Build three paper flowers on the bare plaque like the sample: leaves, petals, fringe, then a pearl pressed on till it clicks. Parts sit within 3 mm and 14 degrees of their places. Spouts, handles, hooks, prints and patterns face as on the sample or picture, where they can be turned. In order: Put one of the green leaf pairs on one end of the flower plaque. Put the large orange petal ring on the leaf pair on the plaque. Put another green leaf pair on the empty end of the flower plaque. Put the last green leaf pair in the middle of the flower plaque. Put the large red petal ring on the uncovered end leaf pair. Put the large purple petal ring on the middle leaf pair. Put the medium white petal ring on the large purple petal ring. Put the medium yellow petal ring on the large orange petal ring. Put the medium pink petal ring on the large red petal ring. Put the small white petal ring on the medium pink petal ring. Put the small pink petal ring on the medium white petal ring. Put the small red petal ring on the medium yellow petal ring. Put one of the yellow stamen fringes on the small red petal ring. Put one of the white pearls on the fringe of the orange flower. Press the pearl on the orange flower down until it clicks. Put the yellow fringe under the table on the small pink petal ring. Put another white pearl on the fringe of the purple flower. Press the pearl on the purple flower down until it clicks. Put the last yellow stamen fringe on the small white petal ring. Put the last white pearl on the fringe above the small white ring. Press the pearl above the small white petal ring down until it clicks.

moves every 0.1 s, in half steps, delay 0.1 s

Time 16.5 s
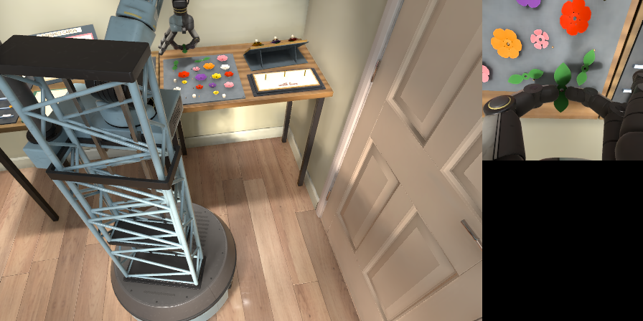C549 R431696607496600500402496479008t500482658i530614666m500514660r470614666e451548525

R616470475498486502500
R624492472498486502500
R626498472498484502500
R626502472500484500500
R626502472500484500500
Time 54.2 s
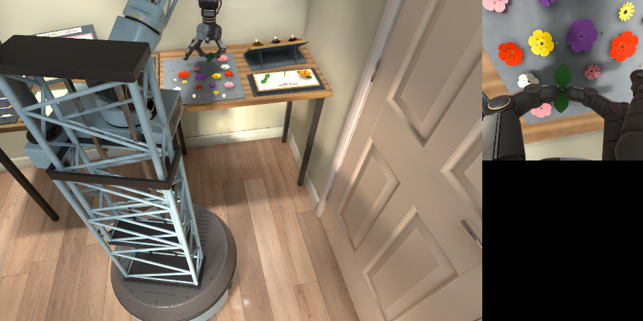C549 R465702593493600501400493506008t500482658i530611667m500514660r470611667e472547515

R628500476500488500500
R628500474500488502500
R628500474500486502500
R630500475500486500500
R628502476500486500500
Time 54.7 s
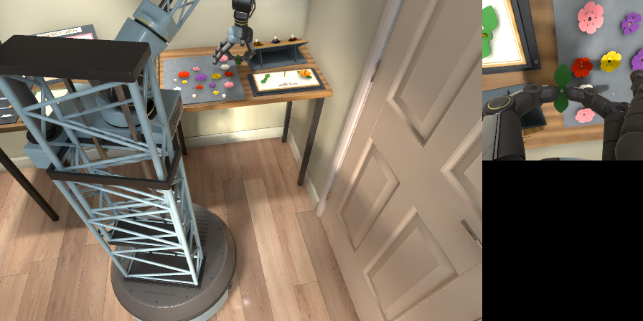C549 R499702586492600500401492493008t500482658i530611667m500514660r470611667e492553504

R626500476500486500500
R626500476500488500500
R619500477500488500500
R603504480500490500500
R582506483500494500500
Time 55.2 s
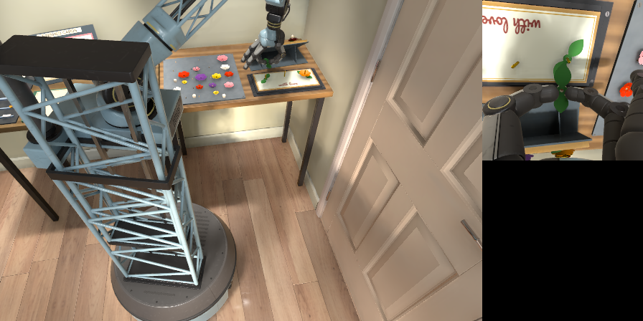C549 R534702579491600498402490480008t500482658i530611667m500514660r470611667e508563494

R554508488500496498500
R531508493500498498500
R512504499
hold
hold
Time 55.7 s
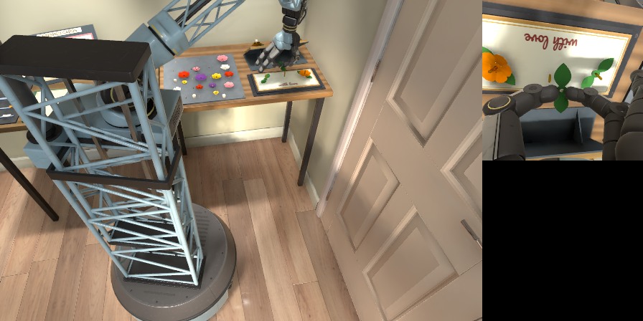C549 R547704577490600498403490477008t500482658i530611667m500514660r470611667e514569492

hold
hold
R510506503
R522510504500502500500
R524516505
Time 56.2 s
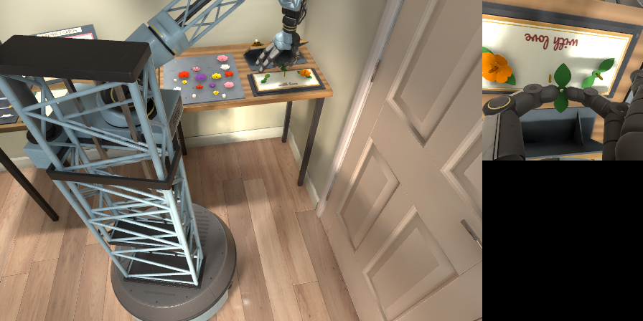C549 R548704577491600498403491477008t500482658i530611667m500514660r470611667e514569492

R518516504
R510516503
R504516502
R500514502
R498514500
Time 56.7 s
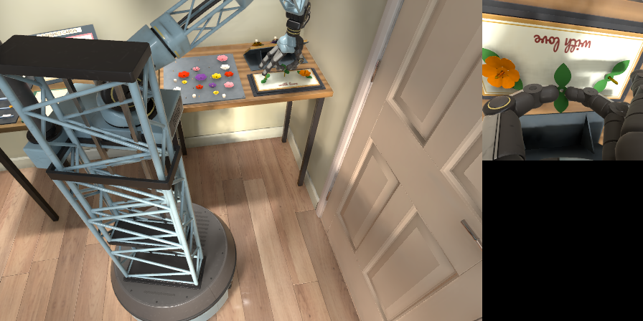C549 R552709578490600498403490478008t500482658i530611667m500514660r470611667e516575494

R498520500
R500524500
R500526502
R500522500
R500516500
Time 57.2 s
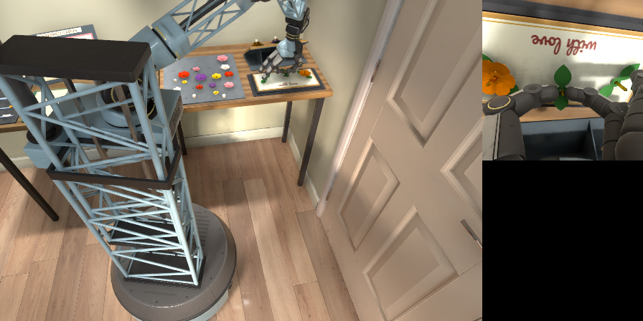C549 R552714578491600498403490478008t500482658i530611667m500514660r470611667e517578495

R500510500
hold
hold
hold
R498502500
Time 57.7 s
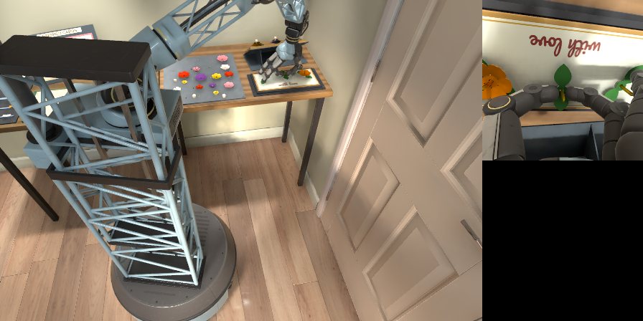C549 R552717578491600498403491478008t500482658i530611667m500514660r470611667e517580495

R498506500
R500508500
R500500500
hold
hold
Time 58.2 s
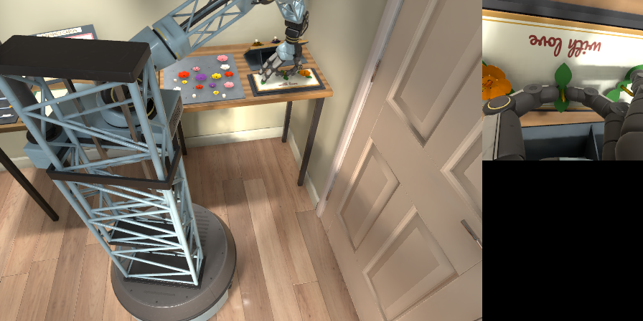C549 R552717578491600498403491478009t500482657i530611667m500514660r470611667e517580496

hold
hold
hold
Rm500498500
Rt500501500m500499500
R500498498t500499500m500501500
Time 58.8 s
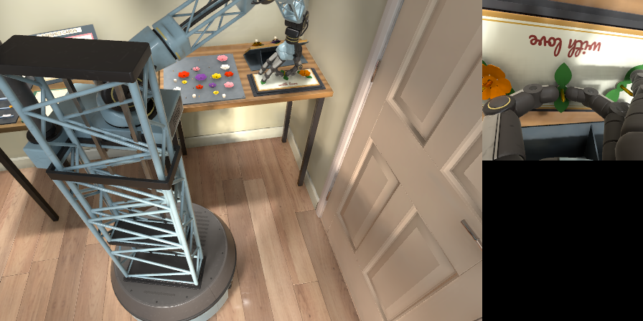C549 R552717578491600498403491478009t500482657i530611667m500514660r470611667e517580496

hold
Rt500498500m500502500
Rt500496500i500506496m500505500r500506496
Rt500493500i500510493m500508500r500510493
Rt500490501i500511492m500510500r500511492
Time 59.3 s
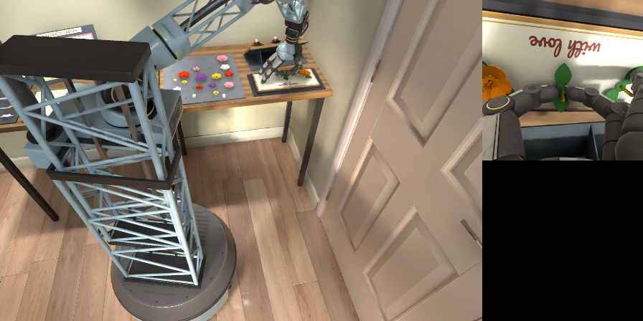C549 R552717578491600498403490478012t500480658i530612667m500516660r470612667e517580495

Rt500488501i500508494m500511500r500508494
Rt500487500i500505496m500512500r500505496
Rt500485504m500511503
Rt500486505m500508503r500501499
Rt500488506i500501499
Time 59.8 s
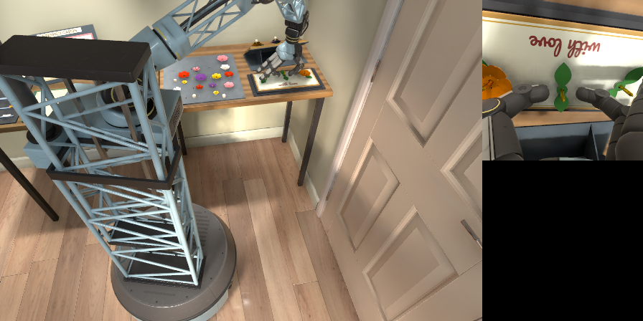C549 R552717578491600498403491478042t500466658i530624658m500532661r470624658e517580495

R500504500t500490505
R502504500t500491504r500502498
R502492500r500502498
R498476500t500493503
R486448500
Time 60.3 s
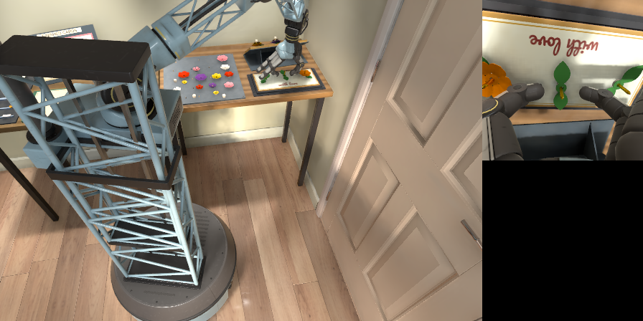C549 R552715578491600498403491478055t500458662i530625657m500536663r470623659e516578495

R464426500500502500500t500502499r500503497
R423440501500504500500t500507497
R387470503500506500500
R373492504500506498500
R371496503500506498500
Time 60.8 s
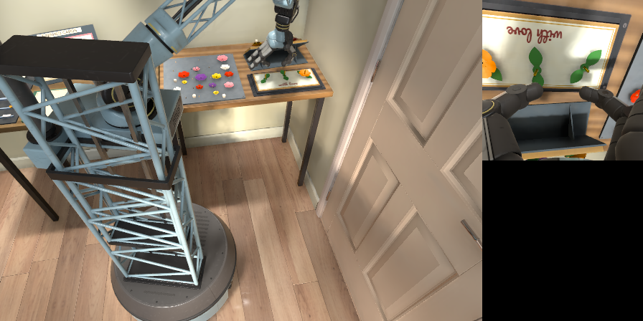C549 R536703578492600499402492480054t500458662i530625657m500536663r470622659e509563494

R369498501500506498500
R369500501498506498500t500501500
R369500503498506498500
R371498503500506500500
R371498501500508500500
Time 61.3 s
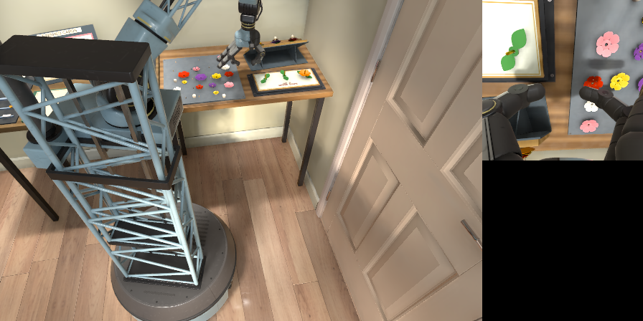C549 R501702579495600499401495486052t500461661i530625657m500536663r470622659e491549501

R371498501500508498500
R369500503500506498500
R371500503500506498500
R371500503498506498500
R371500503498506498500
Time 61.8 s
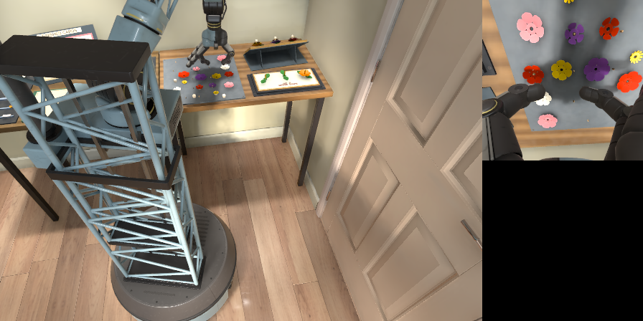C549 R466702580497600501400497493052t500461661i530625657m500536663r470622659e471541510

R373504502500506498500
R381512501500506498500
R405528503
R433542502500502500500
R468540500
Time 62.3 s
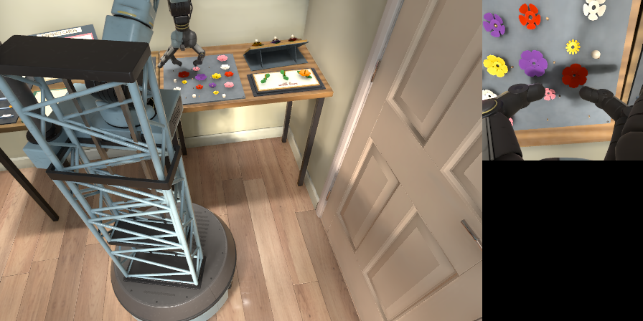C549 R436704580500600500400500499052t500461661i530625657m500536663r470622659e448539519

R488528499
R498514500
hold
hold
hold
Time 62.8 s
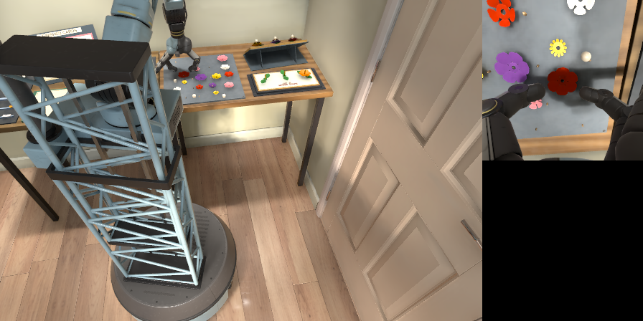C549 R429712581500600500400500499052t500461661i530625657m500536663r470622659e445543523

R500510498
R498522498500498500500
R500526500
R500522500
R500514500
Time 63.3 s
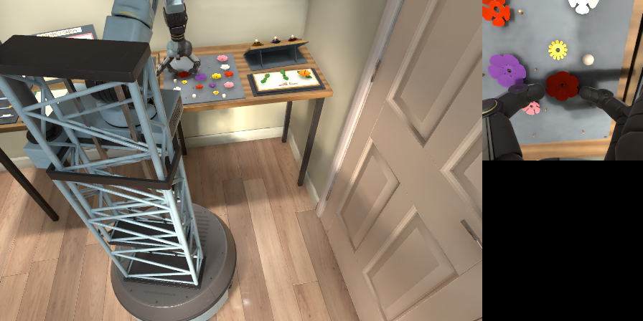C549 R429716580500600500400500498052t500461661i530625657m500536663r470622659e445546525

R500508500
R500504500
hold
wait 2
Rt500504497m500497497r500502498
Rt500505497m500495497
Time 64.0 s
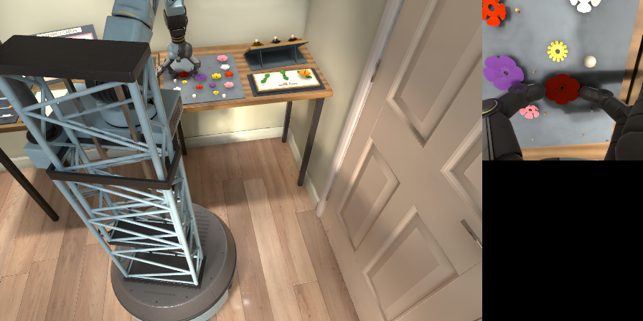C549 R429718580500600500400500498051t500461661i530625657m500536663r470622659e444547527

hold
Rm500497499
hold
Rt500497502
R500498500t500501500i500498502m500498500r500502498
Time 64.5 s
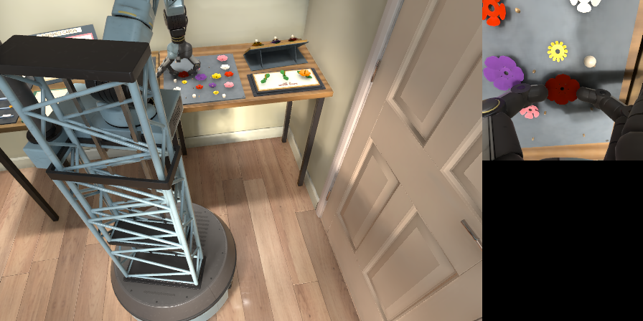C549 R429718580500600500400500498042t500466658i530625657m500531660r470621660e444547527

R500492500t500501500i500497503r500501499
R500482500t500502499r500501499
R502466498r500501499
R510450499
R543438497498498500500
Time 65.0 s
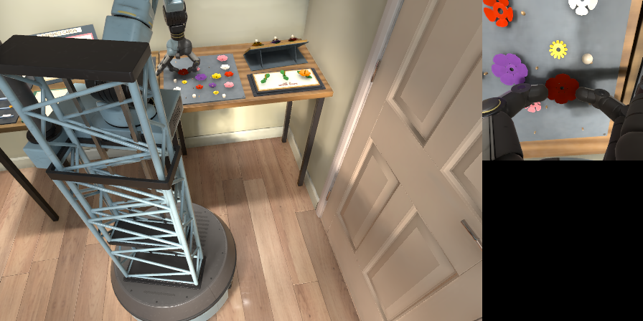C549 R429713580500600501400500498040t500466658i530622660m500530660r470619662e445544524

R579438495498496500500r500503497
R611458495500496500500
R628484492500496500500i500501499
R632498491500494500500r500505496
R634500491500494500500
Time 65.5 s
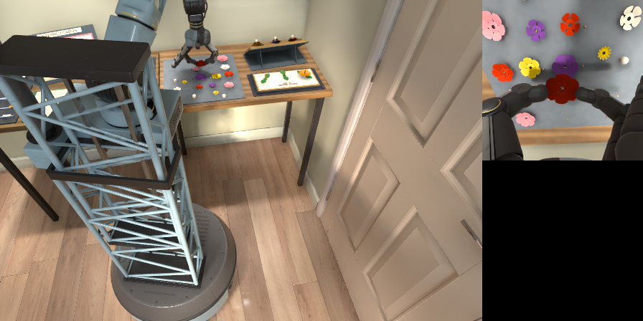C549 R455702579500600500400500495040t500466658i530622660m500530660r470617663e460538513

R632500491500494500500
R632500491500494500500i500499500
R634500491500494498500
R632500491500496498500
R628502490500496498500
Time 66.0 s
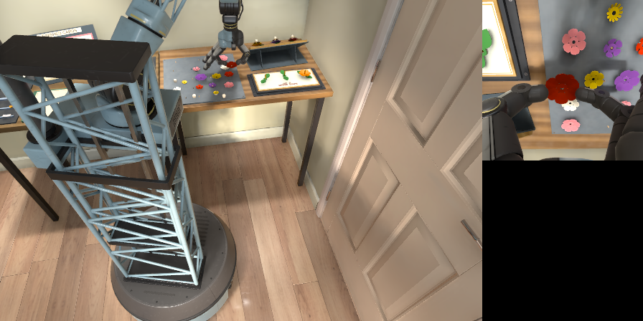C549 R492702576500600500401500488040t500466658i530621660m500530660r470622659e481543504

R624500492500494498500i500501500
R608500492
R587500494500498500500
R557500498500498500500
R534500500i500500499
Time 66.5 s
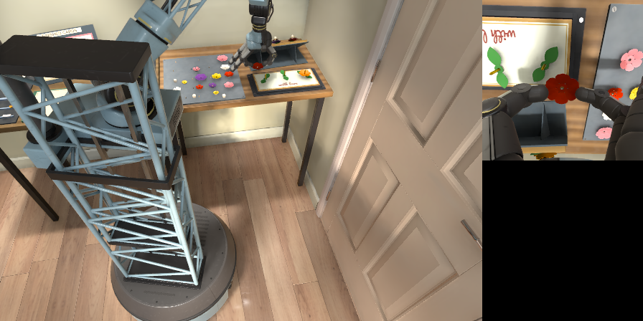C549 R520702574499600500401499485040t500466658i530622659m500530660r470623659e497550496

R514500500i500501499m500501500
R504500498500500498500i500500499
hold
Ri500499501
hold
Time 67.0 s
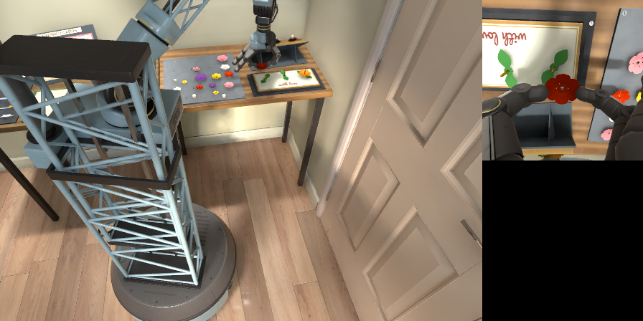C549 R523702574500600500401500484040t500466658i530622659m500530660r470623659e499552495

hold
R506502497
R515506492
R521512488500502500500
R522514486
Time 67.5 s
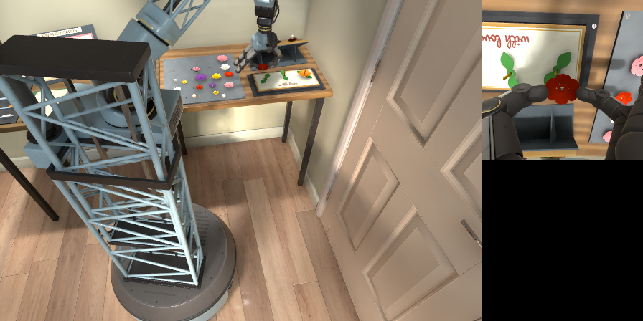C549 R526703573500600500401500485041t500466658i530622659m500531660r470623659e500552495

R515516490
R509516493
R504514496
R502510498
R500510500
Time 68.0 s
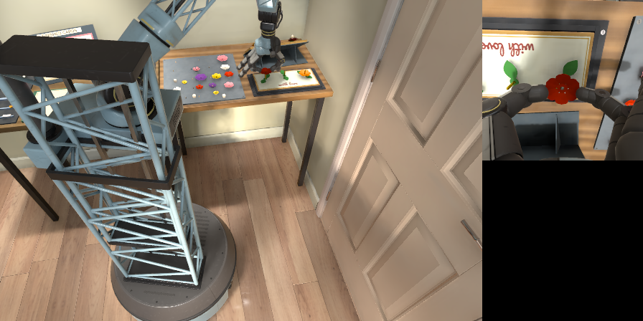C549 R529707571500600500401500485041t500466658i530622660m500531660r470623659e502555495

R500514500
R500518500
R500520500m500497500
R500520500m500499500
R498520500
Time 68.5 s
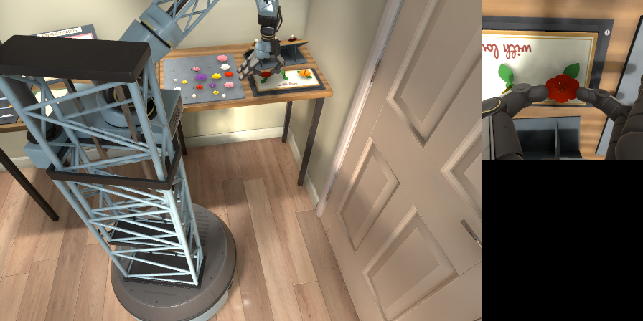C549 R529711571500600500401500485040t500466658i530622660m500530660r470623659e503557496

R498516500
R500510500
Rm500498500
hold
hold
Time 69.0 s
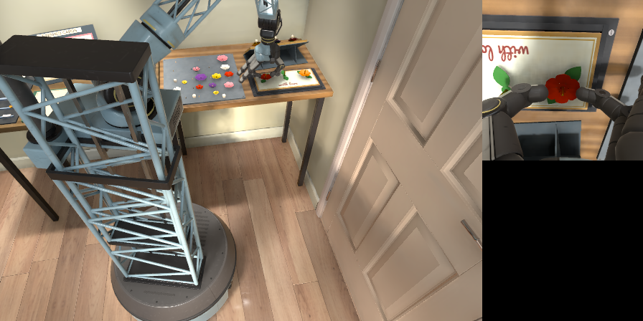C549 R529714571500600500401500485041t500466658i530622660m500531660r470623659e504559497

Rt500500501r500501499
Rt500498502i500502499m500501501
R500502500t500496502i500503498m500505502r500502498
Rt500497501m500506503r500503497
Rt500497501i500501499
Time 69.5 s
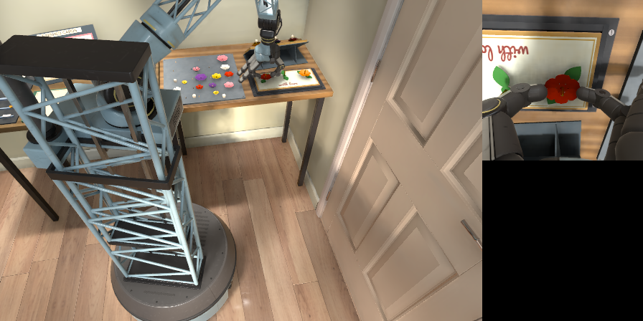C549 R529714571500600500401500485045t500464659i530624658m500533662r470622659e504560497

Rm500503501
R498492500r500504496
R498480500
R488460501500502500500t500499501
R470444503500504500500
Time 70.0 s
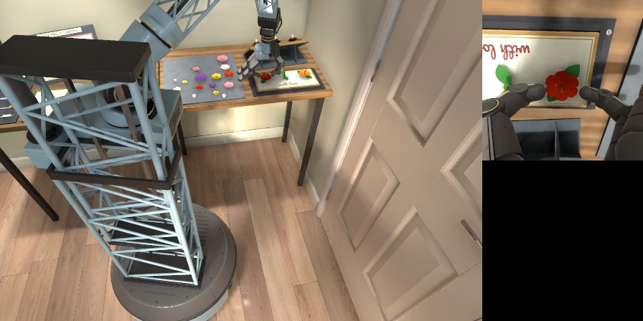C549 R528711571500600500401500485051t500462660i530624657m500537663r470622659e503558497

R437446505500510500500
R403466505500520500500
R382486507500526500500
R374496508500528502500
R377498506500528502500
